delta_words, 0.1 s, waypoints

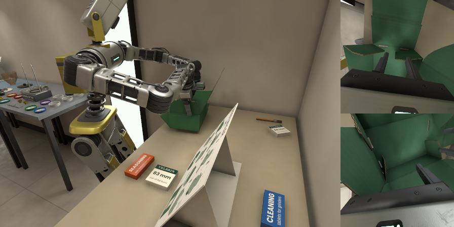R 93 415 933, 20 96 20, 31 -26 92, 99. L 134 457 1119, 3 100 0, 92 -3 -39, 47. Base. Camera 548, -2 43 90, 100 4 0

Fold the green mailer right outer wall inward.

R right 8 down 14 away 18 tipnear 1 ccw 1 tipleft 2 close 2 L left 3 down 11 away 3 tipleft 1 close 1
